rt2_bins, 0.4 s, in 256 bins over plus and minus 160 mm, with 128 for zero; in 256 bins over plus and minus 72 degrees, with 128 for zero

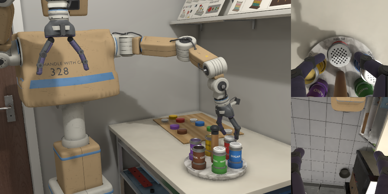R 395 -113 469, 0 0 -100, 0 100 0, 126, tips 0 -74 146, 0 74 147. L 439 554 127, 0 30 -96, 100 0 0, 54, tips 0 35 146, 0 -35 146. Base. Camera 1365 -340 568, -86 46 -21, 48 88 -4

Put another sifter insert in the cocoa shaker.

0 127 128 128 128 128 128 0 128 128 128 128 128 128 73 135 136 129 128 138 117 128 129 128 128 127 128 128 128 128
